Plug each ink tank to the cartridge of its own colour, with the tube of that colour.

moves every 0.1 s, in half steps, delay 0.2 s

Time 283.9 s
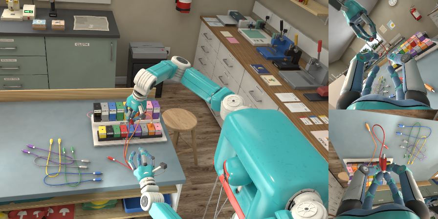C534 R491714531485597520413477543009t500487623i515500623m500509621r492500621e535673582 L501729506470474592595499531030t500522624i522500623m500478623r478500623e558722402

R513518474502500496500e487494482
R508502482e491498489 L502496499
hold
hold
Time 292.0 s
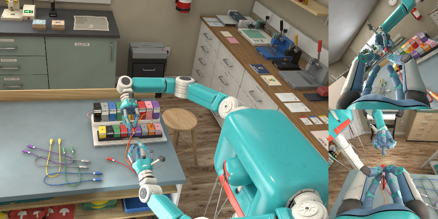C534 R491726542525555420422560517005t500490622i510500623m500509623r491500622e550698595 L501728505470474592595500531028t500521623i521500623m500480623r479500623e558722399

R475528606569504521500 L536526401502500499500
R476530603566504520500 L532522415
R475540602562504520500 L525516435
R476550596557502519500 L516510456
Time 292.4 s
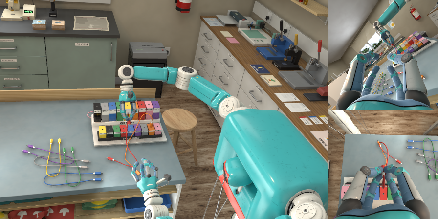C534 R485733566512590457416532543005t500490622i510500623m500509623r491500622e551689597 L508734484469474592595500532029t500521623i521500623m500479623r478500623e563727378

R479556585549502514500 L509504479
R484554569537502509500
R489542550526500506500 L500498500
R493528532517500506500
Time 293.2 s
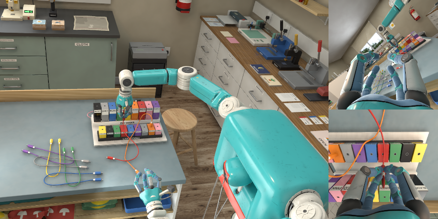C534 R479750590500600500415500552005t500490622i510500623m500509623r491500622e551690597 L510736479470474592595500531029t500521623i521500623m500479623r478500623e565727373

hold
hold
hold
hold
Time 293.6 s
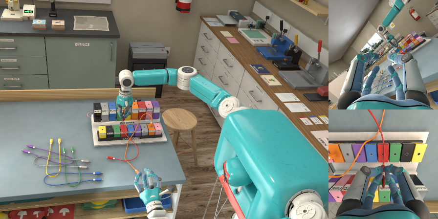C534 R479750590500600500415500552005t500490622i510500623m500509623r491500622e551690597 L510736479470474592595500531029t500521623i521500623m500479623r478500623e565727373

hold
hold
Rm500457447
hold
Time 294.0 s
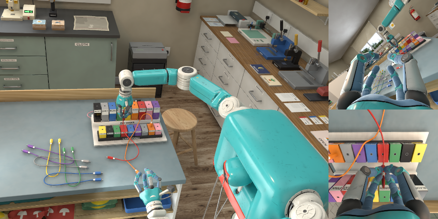C534 R479750590500600500415500552005t500490622i510500623m500509623r491500622e551690597 L510736479470474592595500531029t500521623i521500623m500479623r478500623e565727373

hold
hold
hold
hold
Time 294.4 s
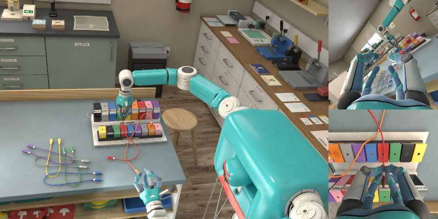C534 R479750590500600500415500552005t500490622i510500623m500509623r491500622e551690597 L510736479470474592595500531029t500521623i521500623m500479623r478500623e565727373

hold
hold
hold
hold
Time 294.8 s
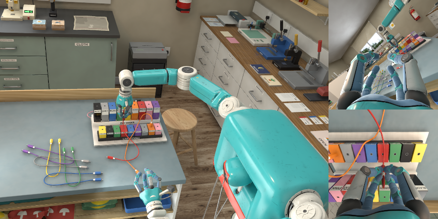C534 R479750590500600500415500552005t500490622i510500623m500509623r491500622e551690597 L510736479470474592595500531029t500521623i521500623m500479623r478500623e565727373

hold
hold
R505510485501500502500
R510522473500500504500
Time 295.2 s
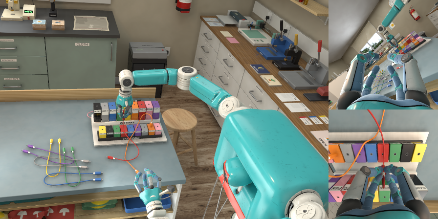C534 R479750590500600500415500552005t500490622i510500623m500509623r491500622e551690597 L510736479470474592595500531029t500521623i521500623m500479623r478500623e565727373

R510528473501500506500
R507528480
R504520491
R500512500
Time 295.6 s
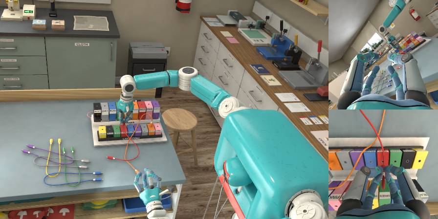C534 R480756585496600501415497552005t500490622i510500623m500509623r491500622e553692598 L510736479470474592595500531029t500521623i521500623m500479623r478500623e565727373

R498506505
R501506506
R502512503
R502516503501500497500
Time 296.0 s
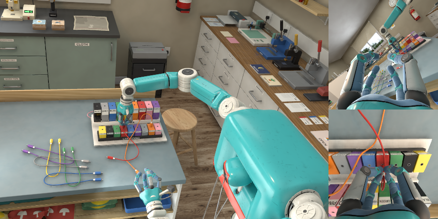C534 R480758585496600501415497552005t500491622i510500622m500509623r491500622e552693597 L510736478470474592595500531029t500521623i521500623m500479623r478500623e565727373

R502516503
hold
hold
hold
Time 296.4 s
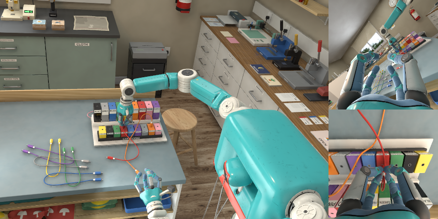C534 R480759585497600501415497552005t500491622i510500622m500509623r491500622e552694597 L510736478470474592595500531029t500521623i521500623m500479623r478500623e565727373

R505520504501500497500t500532471i458501451m500457446
R505528504500500496500
R506532506t500533469i458500450m500457448r541500451
R506536506502500495500
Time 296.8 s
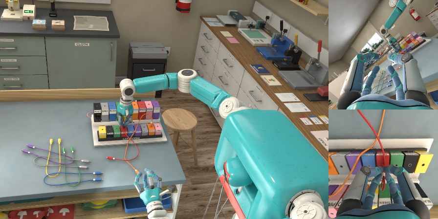C534 R480759585497600500415498552005t500491622i510500622m500509623r491500622e552694597 L510736478470474592595500531029t500521623i521500623m500479623r478500623e565727373

R506536506
hold
hold
R503522505501500497500e499500498
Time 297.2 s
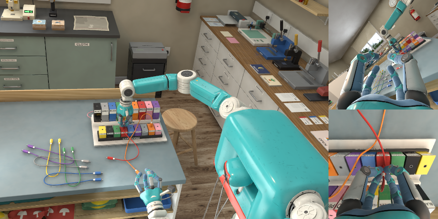C534 R480760585498600501415498552005t500491622i510500622m500509623r491500622e551695596 L510736478470474592595500531029t500521623i521500623m500479623r478500623e565727373

R504512502
R503504501500500500500
R502496499
R502494499
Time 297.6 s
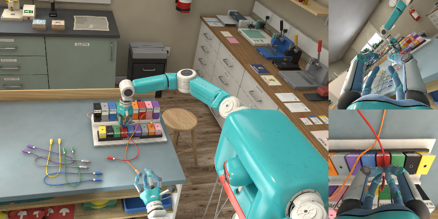C534 R480760585498600500415498552005t500491622i510500622m500509623r491500622e551693597 L510736478470474592595500531029t500521623i521500623m500479623r478500623e565727373

hold
hold
hold
Rt500527479i463500466m500462464r536500466
Rt500510494i485500491m500484491r515500491
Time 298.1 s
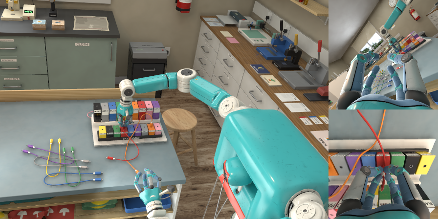C534 R480760585498600501415498552006t500490622i510500622m500509623r491500622e552693597 L510736479470474592595500531029t500521623i521500623m500479623r478500623e565727373

Rt500499500i501500500m500501500r499500500
Rt500498500i501500500m500502500r498500500
Rt500498499i502500499m500503499r498500499
Rt500497499i503500499m500503499r497500499
Rt500493500i507500500m500508500r493500500
hold
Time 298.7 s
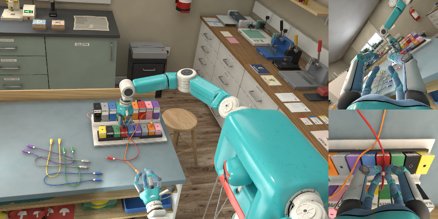C534 R480759585498600500415498552012t500487622i513500623m500512623r487500623e552693597 L510736479470474592595500531029t500521623i521500623m500479623r478500623e565727373

Rt500497501
R503496501t500496501i505500501m500505500r495500501
R503480501t500493500i507500500m500507500r493500500
R503456501t500494500r494500500
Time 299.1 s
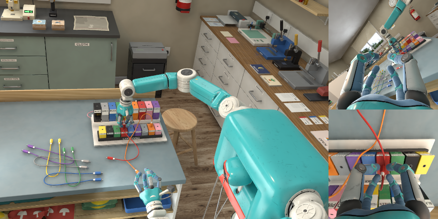C534 R480759585498600501415498552025t500481623i519500623m500519623r481500623e552693597 L510736479470474592595500531029t500521623i521500623m500479623r478500623e565727373

R500426500505500502500
R500406500510500501500
R502406499514500501500
R503418498517500502500
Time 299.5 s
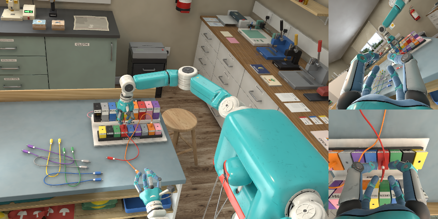C534 R480745585498600504415496552038t500474623i525500623m500525623r475500623e552687598 L510736479470474592595500531029t500521623i521500623m500479623r478500623e565727373

R503438501514502501500i501500500
R502458499508500502500
R500478500503500501500
hold
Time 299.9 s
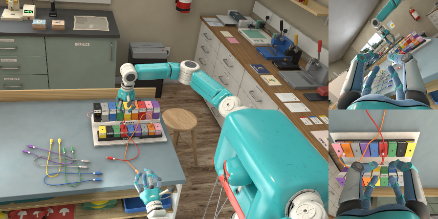C534 R480732585496599514415489552038t500474623i526500623m500526623r474500623e552682597 L510736478470474592595500531029t500521623i521500623m500479623r478500623e565727373

R502496499500500500500
hold
R503498501
R502500499500502500500
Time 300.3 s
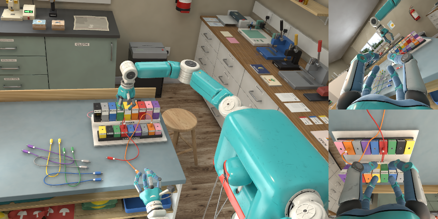C534 R480731585497599514415489552038t500474623i526500623m500526623r474500623e552681597 L510736479470474592595500531029t500521623i521500623m500479623r478500623e565727373

R500506488496512500500
R497514474491526500500
R495524455485542502500
R493530439482556501500
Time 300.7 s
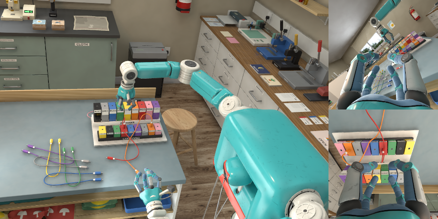C534 R480733582498599512420491560038t500474623i526500623m500526623r474500623e551683597 L510736479470474592595500531029t500521623i521500623m500479623r478500623e565727373

R493524428484566500500
R492516422488570500500
R491514420496570500500e469518474
R493518426500570500500e471518473
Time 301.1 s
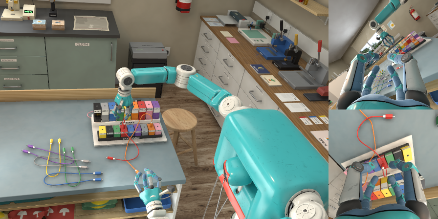C534 R478738566500600501456500590038t500474623i526500623m500526623r474500623e545689593 L510736479470474592595500531029t500521623i521500623m500479623r478500623e565727373

R494536437500572500500e474526474
R496554449500572500500
R497566458501572502500
R497572463501572502500
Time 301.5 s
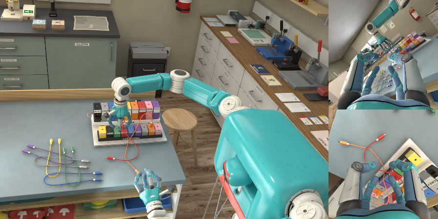C534 R476747552501600500508500600038t500474623i526500623m500526623r474500623e540694587 L510736479470474592595500531029t500521623i521500623m500479623r478500623e565727373

R498570469498566501500
R499560473498556501500
R500544479501542502500
R499528487501528502500
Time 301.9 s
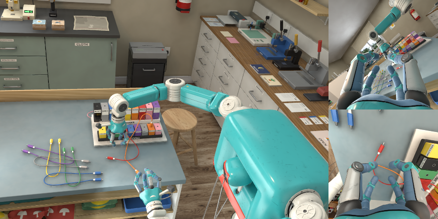C534 R475762545500600500553500585038t500474623i526500623m500526623r474500623e537703582 L510736479470474592595500531029t500521623i521500623m500479623r478500623e565727373

R501512493500514500500
R502502499
hold
hold
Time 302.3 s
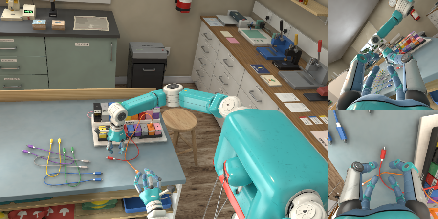C534 R475766543500600500564500577038t500474623i526500623m500526623r474500623e537706581 L510736479470474592595500531029t500521623i521500623m500479623r478500623e565727373

R500512500497498495500
R498528501496498489500
R496544500496498489500
R497550499497498490500
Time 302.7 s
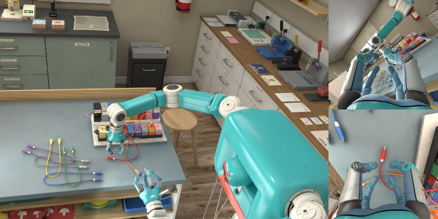C534 R475769543505600499563498577038t500474623i526500623m500526623r474500623e536708579 L510736479470474592595500531029t500521623i521500623m500479623r478500623e565727373

R500542500499500494500
R500528500
R503512501500500500500
R503502501
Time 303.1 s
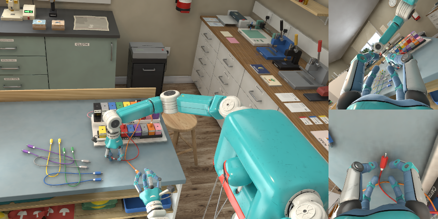C534 R474779543510599497563496578038t500474623i526500623m500526623r474500623e534712574 L510736479470474592595500531029t500521623i521500623m500479623r478500623e565727373

Ri500500501
hold
hold
R503498501
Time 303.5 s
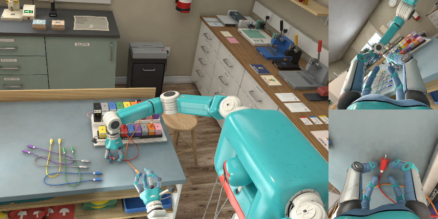C534 R474779543509600497563496578038t500474623i525500623m500526623r474500623e534712574 L510736478470474592595500531029t500521623i521500623m500479623r478500623e565727373

Rt500504500i497500501m500496500r504500500
R504498502t500512500i489500501m500488500r512500500
Ri488500500m500488500
R504498500t500505499i495500499m500495499r505500499
Rt500504498i493500497m500493497r507500497
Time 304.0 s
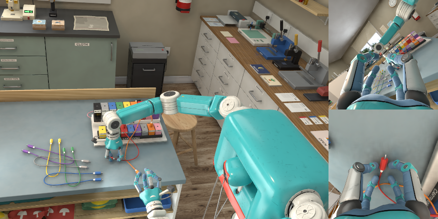C534 R474779543509600497563496578025t500482623i520500624m500520624r480500623e534712574 L510736478470474592595500531029t500521623i521500623m500479623r478500623e565727373

Rt500507495i487500493m500489493r511500494
Rt500510494i484500491m500486492r514500492
Rt500510495i484500492m500489494r511500494
Rt500504499i493500497m500500501r500500501
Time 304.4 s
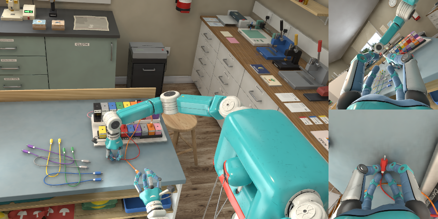C534 R474779543510599497563496578010t500486622i516500622m500509619r490500620e534712574 L510736479470474592595500531029t500521623i521500623m500479623r478500623e565727373

Rt500502500i495500499m500502502r498500502
Ri495500498
R501494502
R501474502
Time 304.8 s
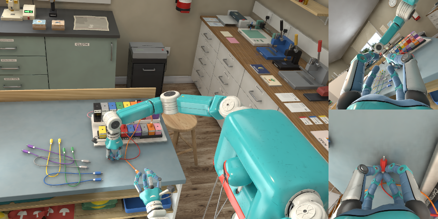C534 R474779543510599497563496578009t500486622i514500622m500508619r491500620e534712574 L510736478470474592595500531029t500521623i521500623m500479623r478500623e565727373

R502448499500496500500t500505498i494500497m500499499r501500499
R508418493498482501500e500458521
R515400487498462504500
R522406483497442506500i492500497m500498500r502500499
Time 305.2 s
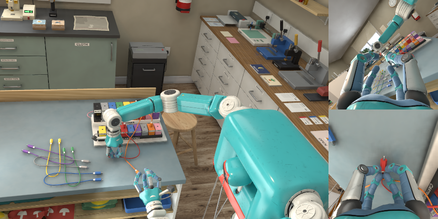C534 R474772543510599497561496579008t500486622i514500622m500508619r491500620e534707577 L510736479470474592595500531029t500521623i521500623m500479623r478500623e565727373

R527424478495430507500t500505498i491500496m500497499r504500499
R528434477497426506500t500506497i489500495m500496498r505500498
R528434477498426505500t500508496i488500494m500494497r506500497 L500496504
R527434475498426505500t500508496i487500493m500493497r507500496 L496490521
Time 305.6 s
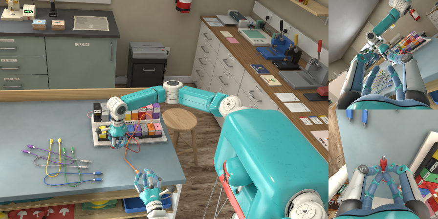C534 R479753539505600498520501598007t500487622i514500622m500507619r492500620e536699582 L510736479470474592595500531029t500521623i521500623m500479623r478500623e565727373

R528434477501426506500t500509496i485500492m500493496r508500496 L487484546
R529436481507426505500 L477476577
R528434489514426504500 L469470596498500501500
R527434491520428503500e494454497 L468470598
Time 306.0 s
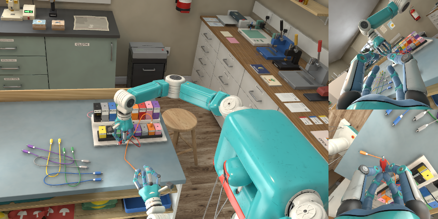C534 R485738533500600502458498591004t500489621i514500622m500506619r493500619e536693583 L507733488470474592595500531030t500521623i521500623m500479623r478500623e562726382

R528438493526432501500 L471472587
R529442490527438499500 L480478566
R528454484523448496500e494414485 L488484544
R521476476514468497500e492420482 L496492521
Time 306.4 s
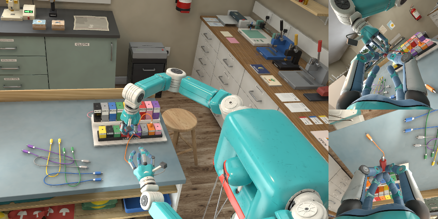C534 R491724532494598518419484557004t500489622i514500622m500506619r493500619e534684582 L501728507470474592595500531030t500521623i521500623m500479623r478500623e558721402

R516492472506488499500e489468481 L500496504
R510504478e489498485
hold
hold
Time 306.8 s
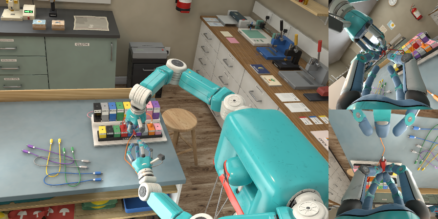C534 R494722527492597525411482542004t500489622i514500622m500506619r493500619e532674578 L500727510470474592595500531030t500521623i521500623m500479623r478500623e558720405

hold
R512500477517506506500e479484466 L503496501
R521502456532510512500e460476433 L503496501
R520502450525508511500e465474435
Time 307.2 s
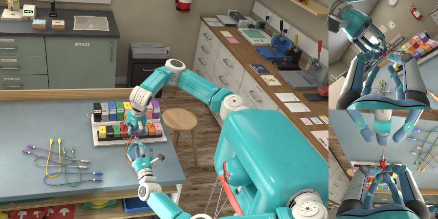C534 R495722526492596526412481543004t500489622i514500622m500506619r493500619e530673575 L500727510470474592595500531030t500521623i521500623m500479623r478500623e557720405

R514506460e481478458 L502498499
R510504478e492484477
R508500486e496488484 Lt500496501i495500500m500503501r505500500
R506498490 Li494500500m500504501
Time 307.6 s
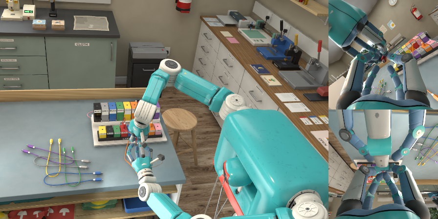C534 R498724517488591540415469543004t500489622i514500623m500506619r493500619e525668565 L500727510470474592595500531029t500521623i521500623m500479623r478500623e557720405

Lt500495500m500504500r506500500
L504494502t500494500i494500500m500506500r506500500
Lt500494500i494500500m500506500r506500500
Lt500494500i494500500m500506500r506500500
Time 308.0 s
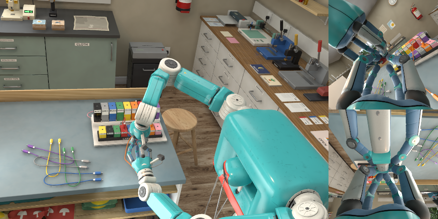C534 R498724517488591540415469544004t500488622i513500623m500506619r493500619e525667564 L499727510470475592595500531021t500516623i516500624m500481624r484500624e557720405

Lt500494499i499500499m500508499r506500499
Lt500499499m500509498r506500499
Lm500510498r506500500
Lm500510498r505500500
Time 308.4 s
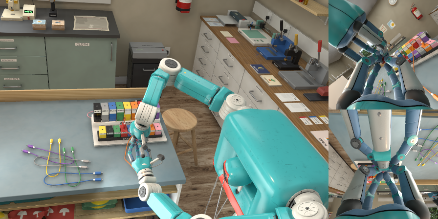C534 R498724517488591540416469544004t500488622i513500623m500506619r493500619e525667565 L499727509469475592595500531015t500511624i514500624m500483625r490500623e558720405

Lm500511498r501500500
Lm500511497
Lt500498499i496500498m500506497r504500498
Lt500494497i490500495m500511493r511500494
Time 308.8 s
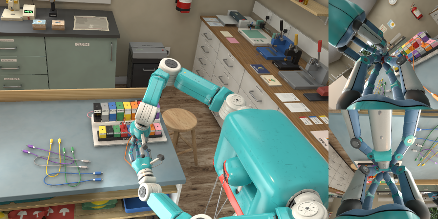C534 R498724517487591540416469544004t500488622i513500623m500506619r493500619e525667565 L500727510470475592595500531008t500512623i515500624m500490625r493500624e558720405

Lt500490494i484500491m500516489r517500490
Lt500489494i482500490m500518488r518500488
Lt500492496i485500493m500515491r516500491
R502496496 Lt500494497i488500494m500513493r513500493
